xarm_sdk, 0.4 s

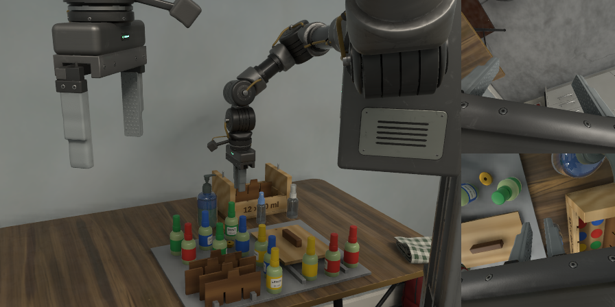R 423 -479 901, 0 -1 -100, 60 -80 1, 20. L 368 445 1300, 0 0 -100, 0 100 0, 110. Base. Camera 127 914 1441, 22 -93 -29, -97 -23 0
right.set_servo_cartesian([422.9, -478.8, 900.5, 179.6, 0.0, 36.9])
right.set_gripper_position(151)
left.set_servo_cartesian([367.6, 445.0, 1300.1, 180.0, 0.0, -180.0])
left.set_gripper_position(850)
base.move(0.0, 0.0, 0.0)

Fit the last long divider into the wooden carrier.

right.set_servo_cartesian([415.5, -371.3, 899.8, 180.0, -0.1, 36.9])
left.set_servo_cartesian([367.9, 445.1, 1299.9, 180.0, 0.0, -180.0])
base.move(0.1, 0.0, 0.0)
